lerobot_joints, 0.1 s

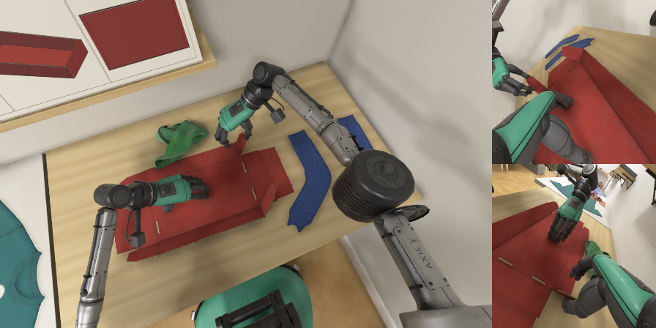R joints 83 18 -79 28 116 -80 -81, 615 -152 64, -11 0 -99, 5 100 -1, 43, tips 15 16 125, 24 72 126, 6 75 125, -10 40 66, -21 39 60. L joints 42 19 -33 82 66 -83 -61, 505 48 15, 1 -3 -100, 1 100 -3, 96, tips 15 11 122, 21 -106 124, 4 -106 125, -13 -107 122, -28 -104 102. Torso joints 241. Base. Camera 300 -54 676, 35 -14 -93, -38 -93 0
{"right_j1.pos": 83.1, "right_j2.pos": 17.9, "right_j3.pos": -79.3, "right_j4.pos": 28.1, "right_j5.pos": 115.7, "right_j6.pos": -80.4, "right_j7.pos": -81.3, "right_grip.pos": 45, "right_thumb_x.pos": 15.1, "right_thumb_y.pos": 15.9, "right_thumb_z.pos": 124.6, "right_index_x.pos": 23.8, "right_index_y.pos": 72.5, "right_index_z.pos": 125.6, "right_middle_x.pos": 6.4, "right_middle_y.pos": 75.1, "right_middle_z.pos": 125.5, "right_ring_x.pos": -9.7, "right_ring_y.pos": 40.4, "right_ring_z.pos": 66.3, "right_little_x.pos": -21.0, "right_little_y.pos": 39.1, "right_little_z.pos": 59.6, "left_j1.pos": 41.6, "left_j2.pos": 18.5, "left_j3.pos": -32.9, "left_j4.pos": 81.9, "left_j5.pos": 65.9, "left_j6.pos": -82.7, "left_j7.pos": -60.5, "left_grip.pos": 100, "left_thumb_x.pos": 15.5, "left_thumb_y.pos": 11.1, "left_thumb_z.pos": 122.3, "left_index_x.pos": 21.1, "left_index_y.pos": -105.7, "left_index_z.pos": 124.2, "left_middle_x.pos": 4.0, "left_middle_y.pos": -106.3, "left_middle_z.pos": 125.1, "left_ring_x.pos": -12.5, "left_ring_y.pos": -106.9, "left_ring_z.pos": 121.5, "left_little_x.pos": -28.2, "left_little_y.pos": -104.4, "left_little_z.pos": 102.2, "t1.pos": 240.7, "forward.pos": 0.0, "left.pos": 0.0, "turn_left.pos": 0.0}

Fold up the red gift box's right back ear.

{"right_j1.pos": 83.4, "right_j2.pos": 16.2, "right_j3.pos": -79.2, "right_j4.pos": 24.7, "right_j5.pos": 115.7, "right_j6.pos": -81.2, "right_j7.pos": -82.7, "right_grip.pos": 35, "right_thumb_x.pos": 15.2, "right_thumb_y.pos": 20.9, "right_thumb_z.pos": 124.6, "right_index_x.pos": 23.8, "right_index_y.pos": 66.5, "right_index_z.pos": 125.7, "right_middle_x.pos": 6.4, "right_middle_y.pos": 70.1, "right_middle_z.pos": 125.5, "right_ring_x.pos": -9.8, "right_ring_y.pos": 40.5, "right_ring_z.pos": 66.3, "right_little_x.pos": -21.5, "right_little_y.pos": 39.0, "right_little_z.pos": 60.1, "left_j1.pos": 41.7, "left_j2.pos": 18.0, "left_j3.pos": -34.1, "left_j4.pos": 79.7, "left_j5.pos": 64.8, "left_j6.pos": -82.5, "left_j7.pos": -61.1, "left_grip.pos": 91, "left_thumb_x.pos": 14.7, "left_thumb_y.pos": 7.9, "left_thumb_z.pos": 122.9, "left_index_x.pos": 21.1, "left_index_y.pos": -105.6, "left_index_z.pos": 124.2, "left_middle_x.pos": 3.8, "left_middle_y.pos": -101.0, "left_middle_z.pos": 127.4, "left_ring_x.pos": -12.6, "left_ring_y.pos": -106.9, "left_ring_z.pos": 121.5, "left_little_x.pos": -28.2, "left_little_y.pos": -104.4, "left_little_z.pos": 102.2, "t1.pos": 239.9, "forward.pos": 0.0, "left.pos": 0.0, "turn_left.pos": 0.0}
